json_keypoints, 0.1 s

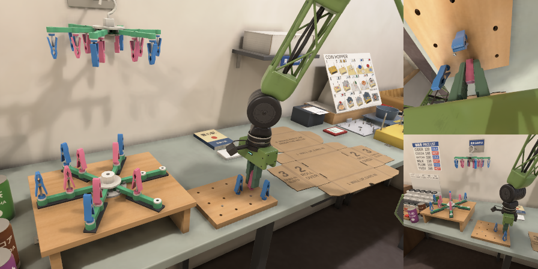R 656 -37 27, 0 0 -100, 63 -78 0, 14. Base. Camera 751 712 497, 8 -92 -40, -99 -11 7
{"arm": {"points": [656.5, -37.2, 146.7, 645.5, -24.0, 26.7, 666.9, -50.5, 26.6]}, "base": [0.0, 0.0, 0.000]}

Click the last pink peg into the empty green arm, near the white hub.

{"arm": {"points": [656.4, -37.2, 146.7, 650.0, -29.5, 26.8, 662.6, -45.0, 26.7]}, "base": [0.0, 0.1, 0.000]}
